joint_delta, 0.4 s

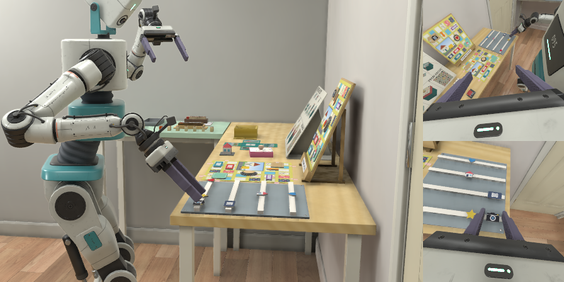R joints -55 34 47 131 43 -51 17, 320 -524 845, 66 -22 -72, -31 -95 0, 50. L joints 66 65 -12 131 -58 88 2, 316 153 1198, 27 -71 -65, -94 -33 -2, 128. Torso joints 352. Base. Camera 110 -1852 1236, 18 97 -18, 98 -18 0

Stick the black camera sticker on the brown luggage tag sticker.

R534474479486489493467500 L497501502501500499499500 T501 B500500500
